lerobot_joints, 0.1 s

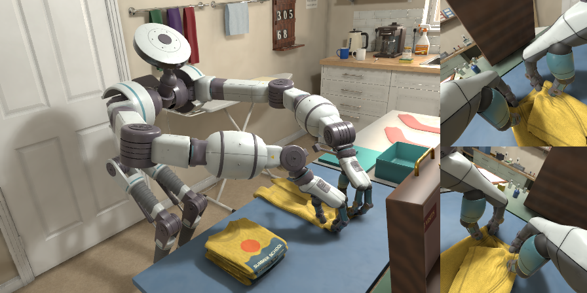R joints -50 142 75 80 70 -49 59, 963 -165 823, 1 15 -99, 100 -5 0, 18, tips 21 37 153, 30 74 155, 6 77 154. L joints 125 15 -97 58 89 -46 20, 996 -65 823, -6 -13 -99, -89 45 -1, 17, tips 21 -37 153, 30 -72 155, 6 -77 154. Torso joints 289. Base. Camera 1228 -1060 1485, -55 73 -39, 81 58 -7
{"right_j1.pos": -49.6, "right_j2.pos": 142.4, "right_j3.pos": 75.2, "right_j4.pos": 80.1, "right_j5.pos": 69.7, "right_j6.pos": -48.8, "right_j7.pos": 59.2, "right_grip.pos": 15, "right_thumb_x.pos": 21.2, "right_thumb_y.pos": 37.4, "right_thumb_z.pos": 152.7, "right_index_x.pos": 29.8, "right_index_y.pos": 74.0, "right_index_z.pos": 154.8, "right_middle_x.pos": 5.6, "right_middle_y.pos": 76.7, "right_middle_z.pos": 154.3, "left_j1.pos": 124.8, "left_j2.pos": 15.4, "left_j3.pos": -96.6, "left_j4.pos": 57.8, "left_j5.pos": 88.9, "left_j6.pos": -45.8, "left_j7.pos": 20.1, "left_grip.pos": 14, "left_thumb_x.pos": 20.7, "left_thumb_y.pos": -37.4, "left_thumb_z.pos": 153.2, "left_index_x.pos": 29.6, "left_index_y.pos": -72.3, "left_index_z.pos": 155.0, "left_middle_x.pos": 5.9, "left_middle_y.pos": -77.2, "left_middle_z.pos": 154.4, "t1.pos": 288.7, "forward.pos": 0.0, "left.pos": 0.0, "turn_left.pos": 0.0}

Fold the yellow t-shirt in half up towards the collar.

{"right_j1.pos": -49.7, "right_j2.pos": 142.2, "right_j3.pos": 75.0, "right_j4.pos": 80.6, "right_j5.pos": 69.3, "right_j6.pos": -48.7, "right_j7.pos": 59.8, "right_grip.pos": 9, "right_thumb_x.pos": 21.2, "right_thumb_y.pos": 40.4, "right_thumb_z.pos": 153.7, "right_index_x.pos": 29.8, "right_index_y.pos": 68.0, "right_index_z.pos": 154.8, "right_middle_x.pos": 5.6, "right_middle_y.pos": 71.7, "right_middle_z.pos": 154.3, "left_j1.pos": 124.6, "left_j2.pos": 15.7, "left_j3.pos": -96.7, "left_j4.pos": 58.5, "left_j5.pos": 88.6, "left_j6.pos": -45.6, "left_j7.pos": 20.6, "left_grip.pos": 6, "left_thumb_x.pos": 21.7, "left_thumb_y.pos": -42.4, "left_thumb_z.pos": 153.2, "left_index_x.pos": 29.6, "left_index_y.pos": -66.3, "left_index_z.pos": 155.0, "left_middle_x.pos": 5.9, "left_middle_y.pos": -72.2, "left_middle_z.pos": 154.4, "t1.pos": 288.4, "forward.pos": -0.1, "left.pos": 0.0, "turn_left.pos": 0.0}
